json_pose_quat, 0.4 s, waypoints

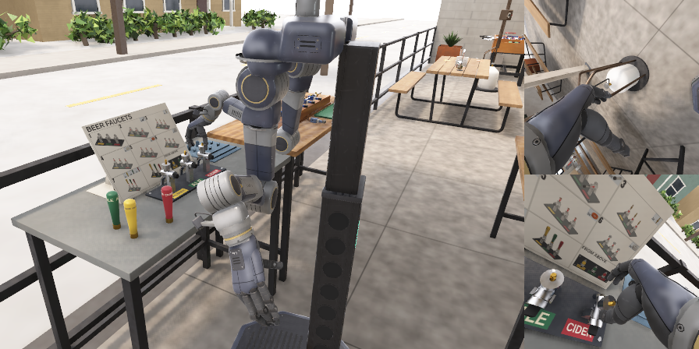R 520 -300 120, -1 0 -100, 96 -29 -1, 59, tips 12 5 124, 24 79 125, 6 79 125, -10 40 66, -21 39 59. L -30 462 139, -58 -43 -69, 5 -87 49, 96, tips 15 12 123, 21 -106 124, 4 -106 125, -13 -107 122, -28 -104 102. Base. Camera -182 1053 682, 27 -87 -42, -95 -30 3
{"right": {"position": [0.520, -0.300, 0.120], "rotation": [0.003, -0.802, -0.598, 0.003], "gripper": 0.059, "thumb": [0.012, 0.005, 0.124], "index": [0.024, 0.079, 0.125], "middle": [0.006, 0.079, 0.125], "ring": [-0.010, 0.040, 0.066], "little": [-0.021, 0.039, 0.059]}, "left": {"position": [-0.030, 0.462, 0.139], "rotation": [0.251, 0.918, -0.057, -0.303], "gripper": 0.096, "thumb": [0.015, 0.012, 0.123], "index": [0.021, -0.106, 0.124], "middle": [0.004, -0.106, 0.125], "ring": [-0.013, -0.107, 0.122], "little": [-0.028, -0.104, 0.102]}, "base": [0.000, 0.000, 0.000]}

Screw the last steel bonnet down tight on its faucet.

{"right": {"position": [0.541, -0.298, 0.120], "rotation": [0.000, -0.748, -0.663, 0.002], "gripper": 0.041, "thumb": [0.017, 0.023, 0.123]}, "left": {"position": [-0.028, 0.463, 0.138], "rotation": [0.251, 0.918, -0.056, -0.303]}, "base": [0.000, 0.000, 0.001]}
